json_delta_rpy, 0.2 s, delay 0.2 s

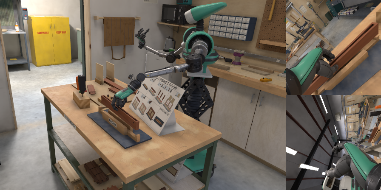R 454 -270 486, -56 33 76, 53 85 2, 70, tips 15 4 124, 24 89 125, 7 89 125, -10 40 66, -21 39 60. L 480 665 122, 7 5 -100, -84 -53 -9, 13, tips 20 -39 121, 23 -68 124, 5 -65 122, -10 -40 66, -22 -39 60. Base. Camera 224 1880 700, 9 -93 -37, -99 -12 6

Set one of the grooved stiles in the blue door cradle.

{"left": {"position": {"x": 1.8, "y": 1.0, "z": -6.8}, "rotation": {"roll": -0.2, "pitch": 0.3, "yaw": 0.8}, "grip": 0.00}}
